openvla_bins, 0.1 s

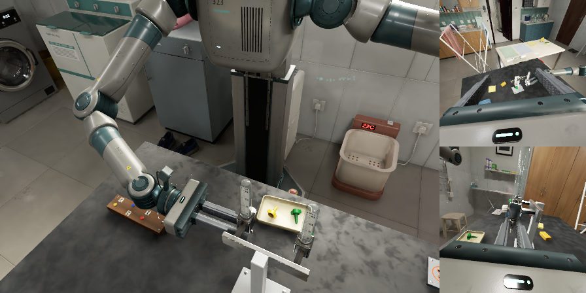R 55 179 617, 92 27 -29, -40 65 -65, 18. L 340 -204 362, -67 73 -8, -67 -56 48, 128. Camera 1505, -7 -73 -68

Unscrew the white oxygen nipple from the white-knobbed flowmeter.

128 128 128 129 144 144 0 128 128 128 128 128 128 255
